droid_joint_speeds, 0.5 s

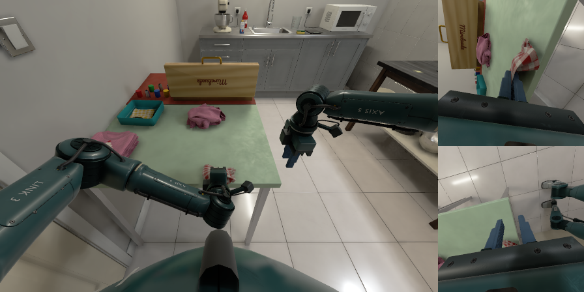R joints 97 46 -107 97 -86 78 -40, 482 -223 942, 0 1 -100, -100 0 0, 30. L joints 72 12 -115 105 5 -91 25, 480 2 871, 88 1 -48, -48 0 -88, 3. Torso joints 414. Base. Head 0 43. Camera 112 0 1347, 73 0 -68, 0 -100 0

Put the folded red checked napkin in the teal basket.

[0.00, 0.00, 0.00, 0.00, 0.00, 0.00, 0.00, 0.72, 0.27, 0.22, 0.32, 0.16, 0.69, 0.18, -0.35, 0.97, 0.001, 0.000, 0.000, 0.000, 0.00, 0.00]
